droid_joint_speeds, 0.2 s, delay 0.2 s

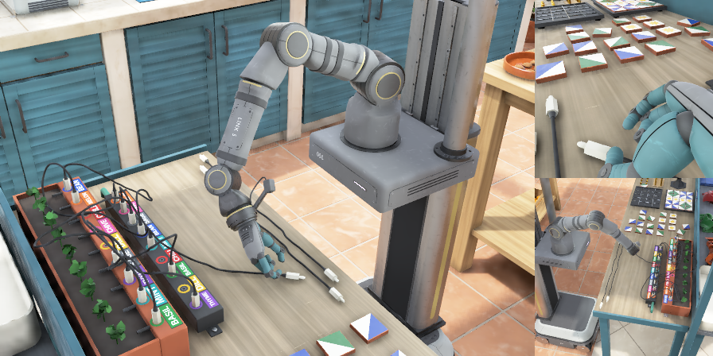R joints 10 57 20 92 -129 -49 110, 449 212 28, -56 42 -71, 66 75 -8, 13, tips 14 21 90, 14 58 92, 5 36 62. Torso joints 575. Base. Camera 955 982 841, -44 -72 -54, -85 52 0

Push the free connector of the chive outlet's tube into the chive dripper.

[0.05, 0.14, 0.10, 0.06, 0.03, 0.18, -0.12, 0.83, 0.000, 0.000, 0.000, 0.000, 0.000, 0.000, 0.000, 0.000, 0.000, 0.000, 0.000, 0.000, 0.00]
